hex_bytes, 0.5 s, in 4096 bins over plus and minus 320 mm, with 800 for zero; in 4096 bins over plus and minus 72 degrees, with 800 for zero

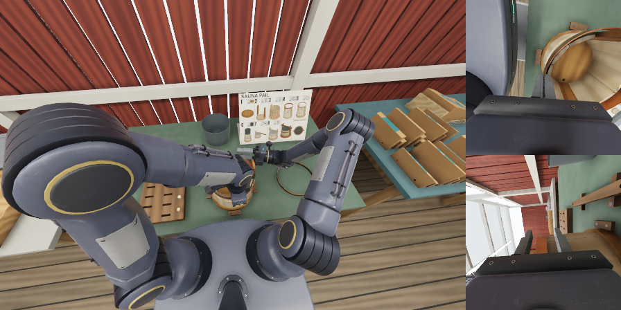R 32 614 438, -99 0 13, 0 100 0, 45. L 11 593 214, 0 100 2, -21 -2 98, 1. Base. Camera 771, 0 82 57, 100 0 0

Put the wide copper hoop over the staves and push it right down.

7F57FE81080080080097C801801826800800800FF9800800800
